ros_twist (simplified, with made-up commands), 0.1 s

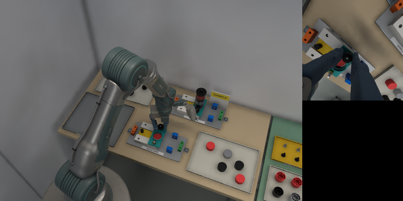R 508 -35 65, 0 0 -100, 61 -79 0, 27. Base. Camera -148 -421 1261, 50 35 -79, 55 -84 -2

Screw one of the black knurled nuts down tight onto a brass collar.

twist: {linear: {x: -0.004, y: 0.001, z: 0.000}, angular: {x: 0.03, y: 0.01, z: -0.03}}
gripper: {position: 0.000}
cmd_vel: {linear: {x: 0.000, y: 0.000}, angular: {z: 0.00}}
